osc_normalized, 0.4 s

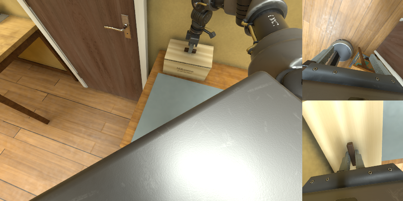R 561 -565 149, 0 0 -100, -71 71 0, 15. L 412 371 318, 0 0 -100, 84 -54 0, 110. Base. Head -30 62. Camera 106 -32 744, 41 -23 -88, -50 -87 0

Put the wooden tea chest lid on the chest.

[0.002, -0.002, -0.034, 0.000, 0.000, 0.000, 1.00, 0.000, 0.000, 0.000, 0.000, 0.000, 0.000, -1.00, 0.000, 0.000, 0.000, 0.000, 0.000]
